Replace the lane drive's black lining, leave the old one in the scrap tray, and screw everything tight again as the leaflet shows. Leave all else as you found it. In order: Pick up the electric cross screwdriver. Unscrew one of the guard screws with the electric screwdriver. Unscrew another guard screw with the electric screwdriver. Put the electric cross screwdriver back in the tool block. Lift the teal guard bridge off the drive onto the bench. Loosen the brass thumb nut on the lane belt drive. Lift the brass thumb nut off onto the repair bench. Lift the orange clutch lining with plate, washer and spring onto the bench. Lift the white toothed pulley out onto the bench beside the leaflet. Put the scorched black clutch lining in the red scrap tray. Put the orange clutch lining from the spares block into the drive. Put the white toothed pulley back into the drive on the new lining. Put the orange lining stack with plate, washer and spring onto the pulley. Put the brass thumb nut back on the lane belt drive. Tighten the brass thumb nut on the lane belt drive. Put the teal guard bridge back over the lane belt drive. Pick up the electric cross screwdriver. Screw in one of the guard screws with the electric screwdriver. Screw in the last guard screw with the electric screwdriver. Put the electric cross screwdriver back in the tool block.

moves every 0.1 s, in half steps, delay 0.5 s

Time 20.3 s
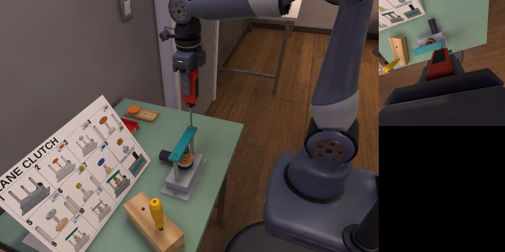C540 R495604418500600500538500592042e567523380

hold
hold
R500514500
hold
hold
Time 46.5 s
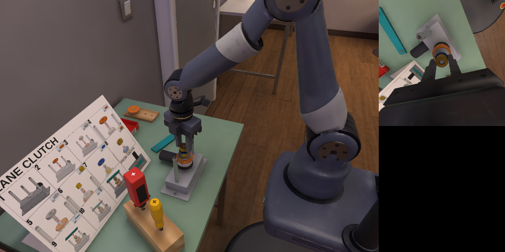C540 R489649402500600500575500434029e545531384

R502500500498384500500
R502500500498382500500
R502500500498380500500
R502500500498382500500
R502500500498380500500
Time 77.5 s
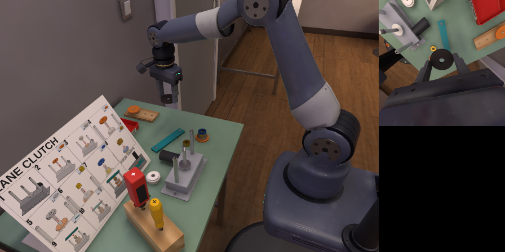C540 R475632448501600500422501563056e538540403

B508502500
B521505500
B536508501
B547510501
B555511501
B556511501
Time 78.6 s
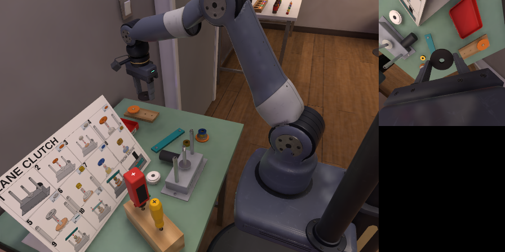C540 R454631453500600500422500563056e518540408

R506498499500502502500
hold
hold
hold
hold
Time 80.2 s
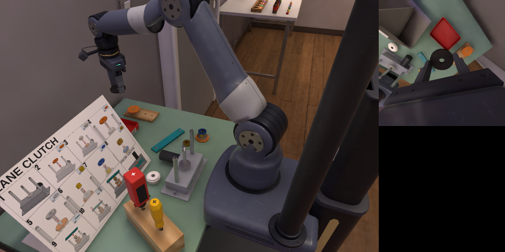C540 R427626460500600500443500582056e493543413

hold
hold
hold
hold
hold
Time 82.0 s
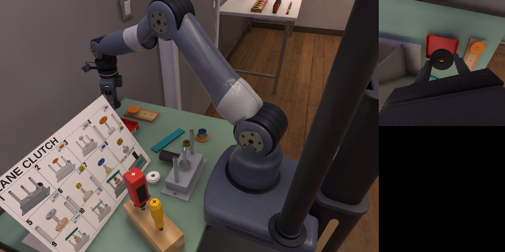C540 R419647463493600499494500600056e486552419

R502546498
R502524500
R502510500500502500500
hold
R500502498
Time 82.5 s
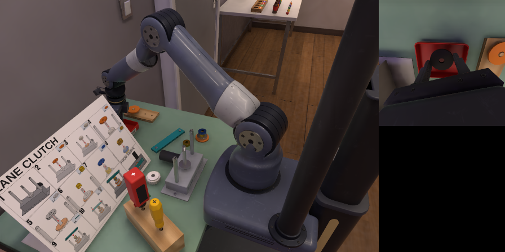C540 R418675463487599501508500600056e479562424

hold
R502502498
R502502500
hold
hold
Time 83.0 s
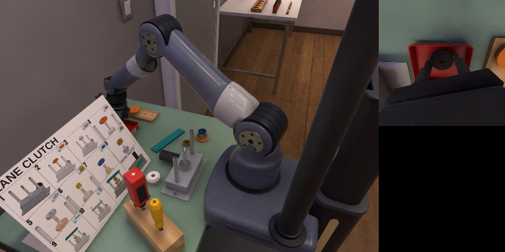C540 R418681463487599502509500600056e477566425

hold
R502500500500500500514
R502500500500500500506
hold
hold
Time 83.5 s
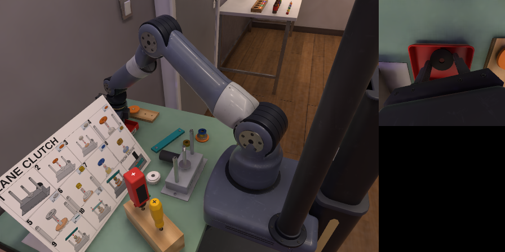C540 R418682463487599501509500600056e477567426

R502486498
R502466498
R503444505500486500500
R504428511500462498500
R510436530501442494510
R516460555501430492500
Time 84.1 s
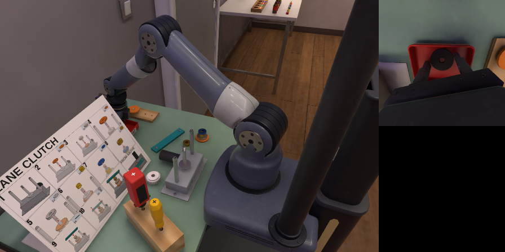C540 R418682463487599501509500600062e477567426

R521484576501424492500
R523496588503418492500
R525502591505416493500
R523502588505418495500
R521502578507430497500
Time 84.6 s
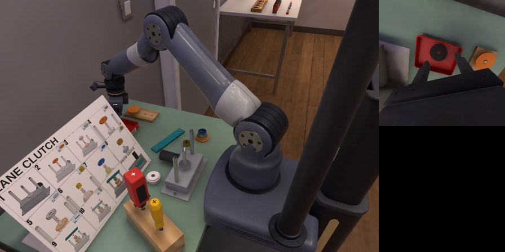C540 R419668466489599499484499599064e481561425

R515502559507446497500
R511500536504466499500
R504498513502486500500
hold
hold
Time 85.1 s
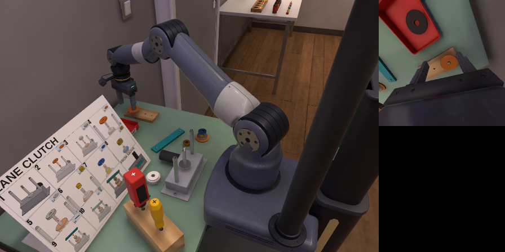C540 R426667491499600498417500556072e482573437

hold
hold
hold
hold
hold
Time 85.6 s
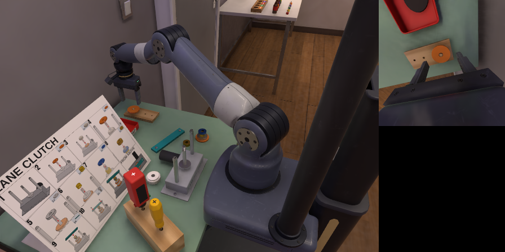C540 R427667497500600500407500538072e483578440

hold
hold
hold
R502520498
R504540499
R506552499
R506546499
R504530499
R502510498
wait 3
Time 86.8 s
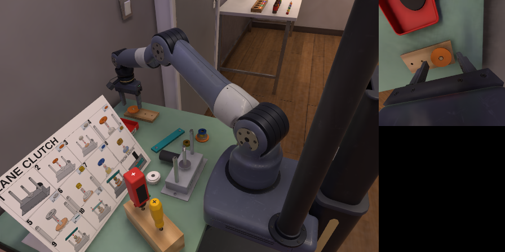C540 R428673497500600500407500538072e482582441

R502498500500500500460
R502498500500500500460
R502500498500500500460
R500500498500500500460
R500498498500500500490
R500498498500500500490
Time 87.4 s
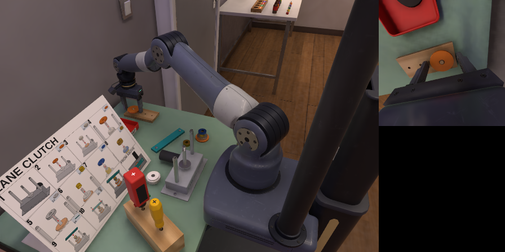C540 R428679497500600500407500538072e481583442

R502498498500500500490
hold
hold
hold
hold
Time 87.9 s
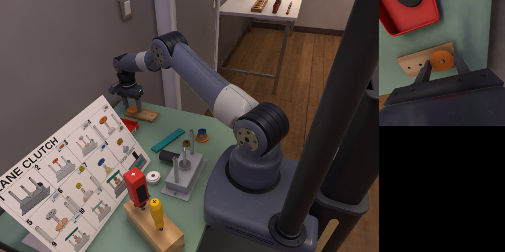C540 R428678497500600500407500538056e481584442

hold
R500486500
R503468496
R509450481500498500500
R516438462500494500500
R522432447500494500500
R528430435500494500500
R531432430500494500500
R531434428498494500500
R531436428498494498500
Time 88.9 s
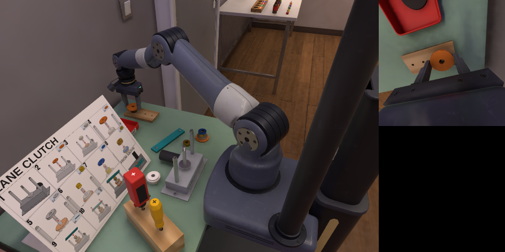C540 R429673495500600500407500537056e482578440

R531434426498492498500
R531434428500492500500
R531434430500494500500
R528438433498494500500
R526444437498494500500
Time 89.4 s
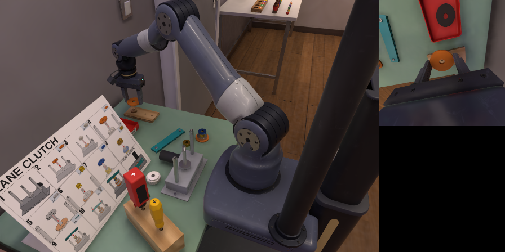C540 R435657481500600501405499533056e490555428

R521458455
R515470468500498500500
R509484483
hold
hold
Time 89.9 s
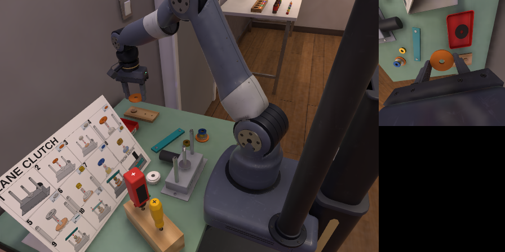C540 R443640461500600501404500527056e501538413

hold
hold
hold
B497499500
B486498500
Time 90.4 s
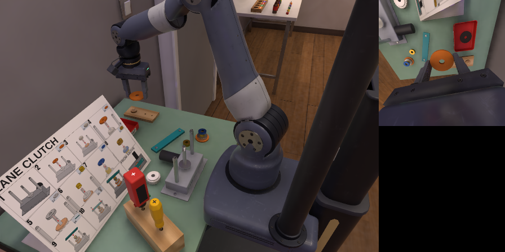C540 R447631452500600500403500524056e506533407

B472496500
B458494499
B449492499
R502500500 B443492499
B441491499
B444492499
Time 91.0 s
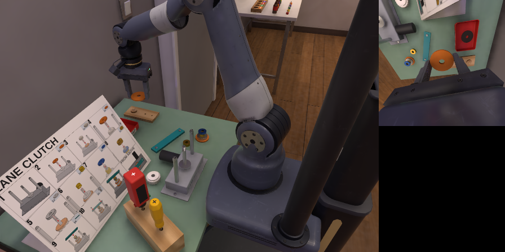C540 R450632451500600500403500524056e508533406

B450492500
B461494500
B474496500
B487498499
hold
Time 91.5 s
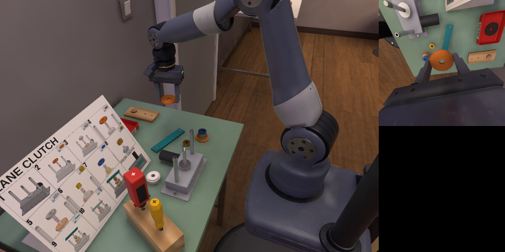C540 R479631444500600500403500524056e535533399

hold
hold
hold
R501498496500506500500
R499500490500512500500
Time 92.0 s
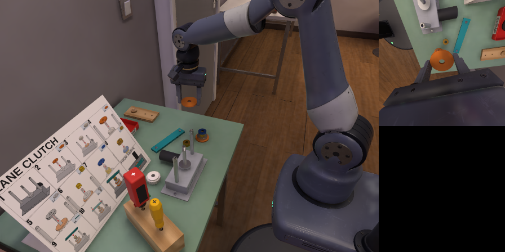C540 R494631440500600500403499524056e553533395

R498500484500520500500
R499500478500528500500
R498502473500532500500
R496502471500534500500
R496502473500536500500
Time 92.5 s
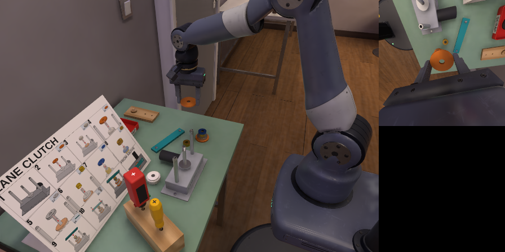C540 R493631440500600500403500526056e553533395

R496502471500536500500
R496502471500536500500
R496500473500536500500
R496500473500536500500
R496502471500536500500
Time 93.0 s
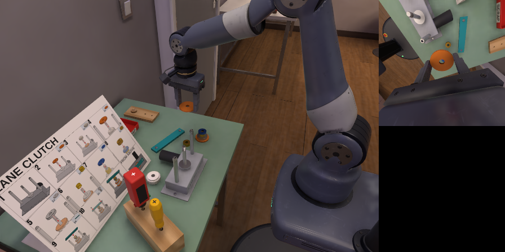C540 R492632434500600500413500550056e553532392

R498502471500536500500
R498502473500536500500
R496502473500536500500
R496502471500536500500
R496500471500536500500
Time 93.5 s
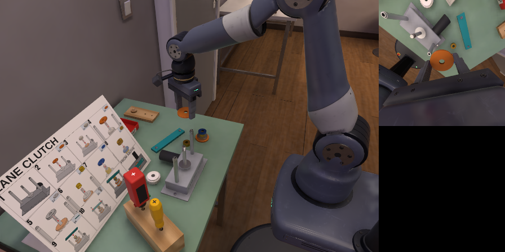C540 R491633427500600500435500576056e553531389

R496500471500536500500
R496502473500536500500
R496502473500536500500
R498502473500536500500
R498502471498536500500
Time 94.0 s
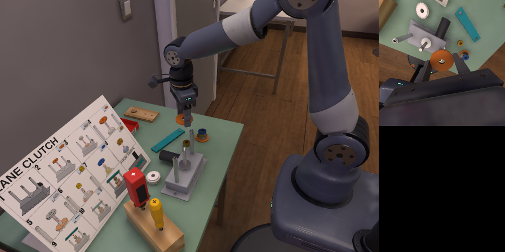C540 R489634418500600500468500595056e553530386

R496502471498534500500
R496502473500534500500
R496500473500534500500
R498500475500532500500
R499500482500524500500
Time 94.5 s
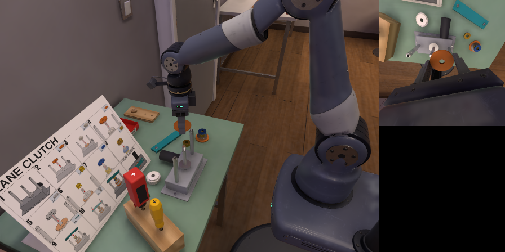C540 R488634411500600500502500600056e553530383

R498500488500518502500
R499500494500510502500
hold
hold
hold
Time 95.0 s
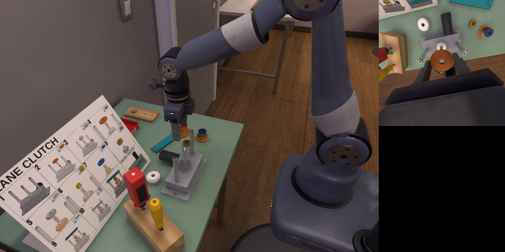C540 R487635403501600500532500595056e553529380

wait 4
R502500500500494500500
R504502501500486500500
R504504501500478500500
R504506501500474500500
R504506501500470500500
R504508501500466500500
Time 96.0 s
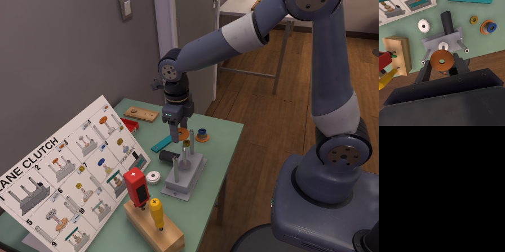C540 R486635402500600500538500593056e553529380

R504508501500464500500
R502508500500464500500
R502508500500464500500
R504508501500464500500
R504506501500464500500
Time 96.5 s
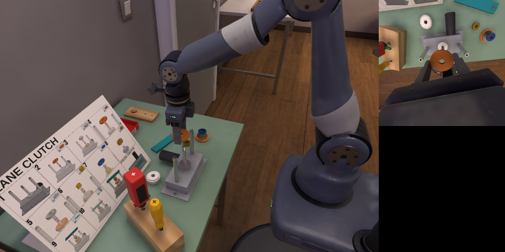C540 R487637402500600500518500598056e552529380

R504506501500464500500
R504508499500464500500
R504508499500464502500
R504508501498464502500
R504506501498464500500
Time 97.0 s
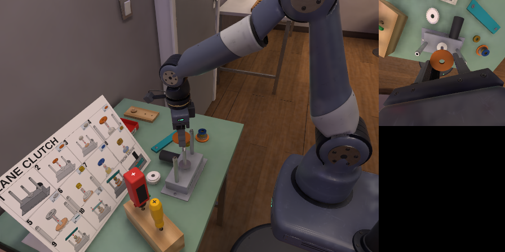C540 R487639402500600500484500599056e551530380

R504506501500464500500
R504508501500464500500
R504508501500464500500
R504508501500464500500
R504508501500466500500
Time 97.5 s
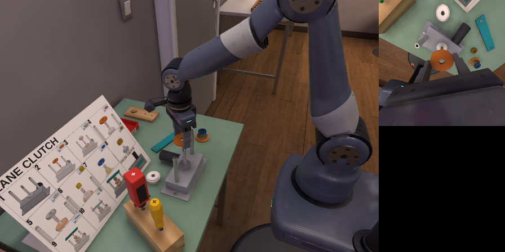C540 R488642402500600500451500587056e550530381

R504508501500466500500
R504506501500468500500
R504506499500470502500
R504504501500476502500
R504502501500482500500
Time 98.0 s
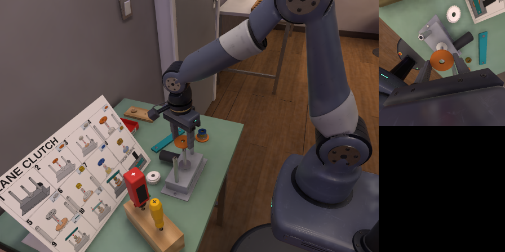C540 R488644402500600500425500566056e549531381

R502502500500490500500
hold
hold
hold
hold
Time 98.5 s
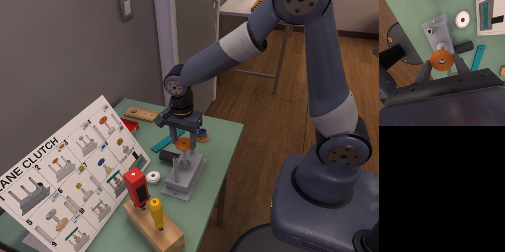C540 R489646402500600500409500542056e549531381

hold
R502498502
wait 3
R502504500
R502508498
R500512498
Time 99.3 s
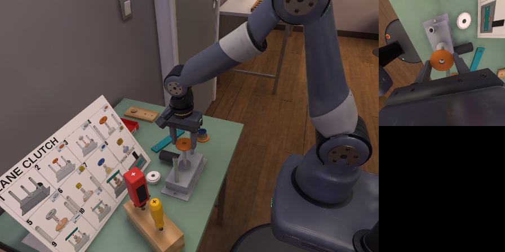C540 R489646402500600500408500538056e549531381

R500516500
R502520500
R504520501
R502518500
R502516500
R502510500
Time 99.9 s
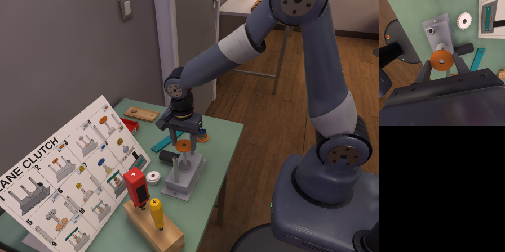C540 R489648402500600500408500538056e548532381

hold
hold
R502506498
R500502498
R503502496
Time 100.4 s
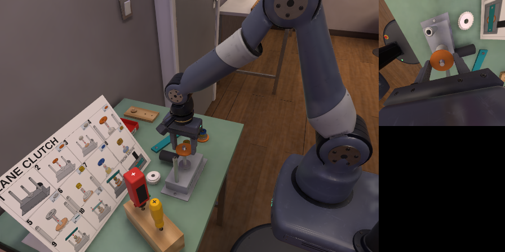C540 R489652402500600500408499538056e545533382

R505502497
R506500499
R508500501
R508500503
R505498505
hold
R501498504
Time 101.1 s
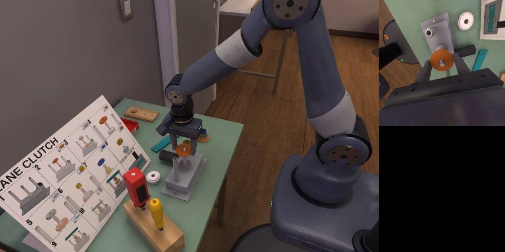C540 R489653402499600501408499538056e545533382

R502498502
R500498500
hold
R502500498
R504502499
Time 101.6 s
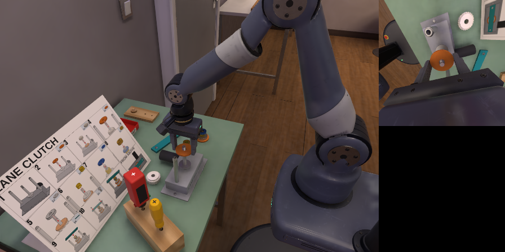C540 R489653402500600500408500538056e545533383

R504504501
hold
hold
hold
R504514501
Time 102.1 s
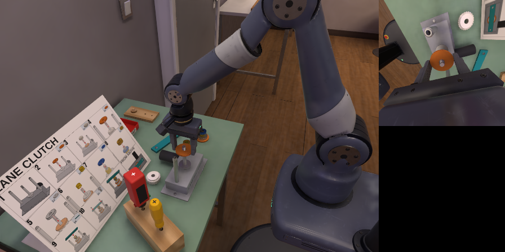C540 R489653402500600500408500538056e545534382

R504534501
R504550501
R504558501
R504550501
R506538501
R504520501
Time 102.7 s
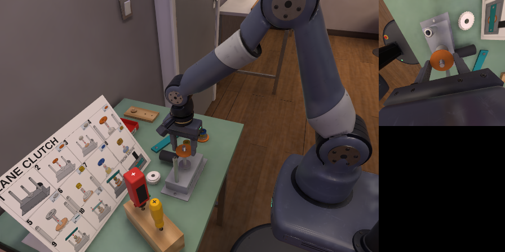C540 R489654402500600500408499538056e544534383

hold
R504502501
hold
hold
hold
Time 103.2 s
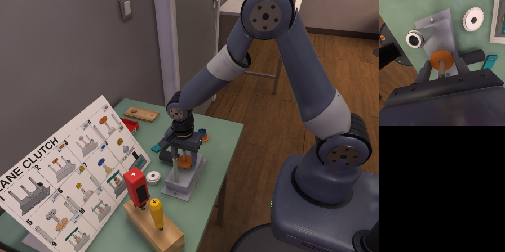C540 R489667402500600500408500538056e536540386

R506500501500500498514
R506500501500500498512
R504500501
hold
R500488500500498502500
R500470500500494502500
R500446500500482500497
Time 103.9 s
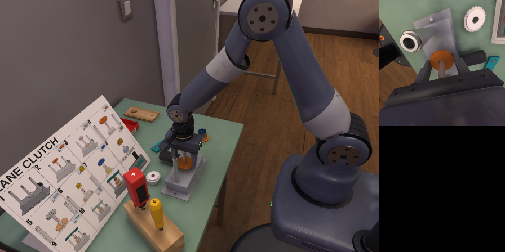C540 R489668402500600500408500538057e535541386

R496422499498466500500
R488408498498454500500
R478408499500452500500
R464426497500454500500
R451458493500460500500
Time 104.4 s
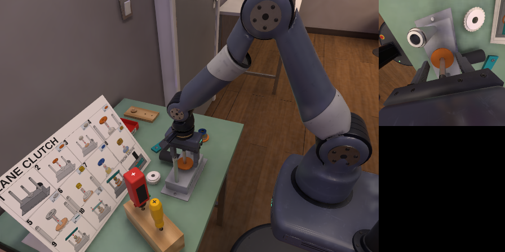C540 R489666402500600500407500536068e537539385

R437496491498460500500
R427530491498454500500
R427560491500450500500
R435578490500448500500
R453586493500448502500
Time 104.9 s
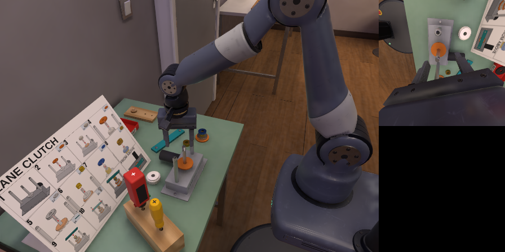C540 R484644401500600500400500498065e547532381

R468592495500448502500
R484580498500458502500
R494562499500468502500
R500538500500480502500
R502514500
